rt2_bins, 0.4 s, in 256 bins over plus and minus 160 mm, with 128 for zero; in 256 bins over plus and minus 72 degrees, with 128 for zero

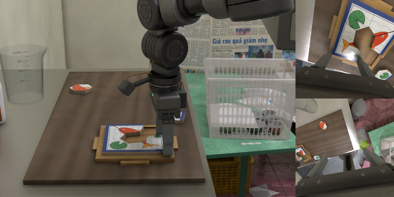R 524 -61 1253, 0 0 -100, 0 -100 0, 110. L 396 437 950, 0 0 -100, 24 -97 0, 77. Base. Camera 336 1394 1426, 9 -92 -37, -100 -10 -1

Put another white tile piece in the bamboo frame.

0 128 128 128 128 128 128 0 128 128 127 128 128 128 41 128 128 128
